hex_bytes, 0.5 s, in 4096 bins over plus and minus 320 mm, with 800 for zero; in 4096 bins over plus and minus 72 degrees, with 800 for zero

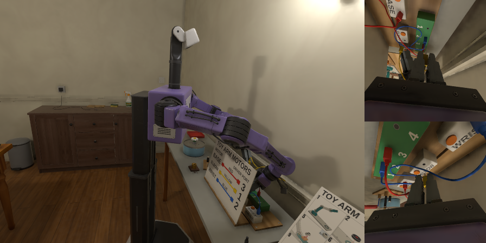R 361 564 820, -49 82 29, -51 0 -86, 11. L 393 490 970, 14 82 -56, 97 0 25, 11. Base. Camera 1442, 2 28 96, 100 -6 0

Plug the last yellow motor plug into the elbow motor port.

8367E58457F7809806FFF800800800800800800FFF800800800
